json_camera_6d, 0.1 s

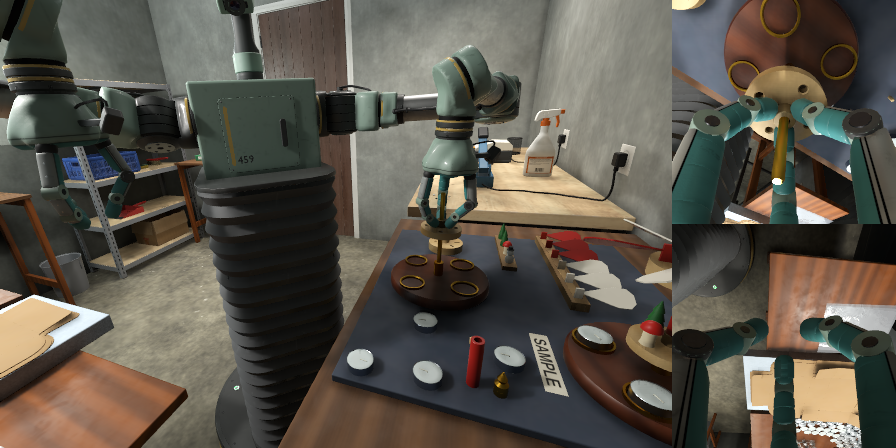R -336 -15 411, 6 94 35, -72 28 -63, 31, tips 0 -23 146, 20 12 147, -20 12 146. L 200 -10 567, 2 92 40, 72 27 -64, 14, tips 0 15 146, 13 -7 147, -13 -7 146. Base. Camera 352, -6 -94 -35
{"right": {"position": [-0.336, -0.015, 0.411], "rotation": [0.688, 0.212, -0.694, -0.723, 0.280, -0.631], "gripper": 0.031, "thumb": [0.000, -0.023, 0.146], "index": [0.020, 0.012, 0.147], "middle": [-0.020, 0.012, 0.146]}, "left": {"position": [0.200, -0.010, 0.567], "rotation": [0.693, -0.299, 0.656, 0.721, 0.267, -0.640], "gripper": 0.014, "thumb": [0.000, 0.015, 0.146], "index": [0.013, -0.007, 0.147], "middle": [-0.013, -0.007, 0.146]}, "base": [0.000, 0.000, 0.000]}

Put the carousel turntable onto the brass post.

{"right": {"position": [-0.336, -0.015, 0.411], "rotation": [0.688, 0.212, -0.694, -0.723, 0.280, -0.631], "gripper": 0.030, "thumb": [0.000, -0.023, 0.146], "index": [0.020, 0.012, 0.146], "middle": [-0.021, 0.013, 0.147]}, "left": {"position": [0.203, 0.013, 0.574], "rotation": [0.695, -0.297, 0.655, 0.707, 0.448, -0.548], "gripper": 0.000, "thumb": [0.000, 0.011, 0.145], "index": [0.009, -0.003, 0.144], "middle": [-0.009, -0.004, 0.144]}, "base": [0.000, 0.000, 0.000]}
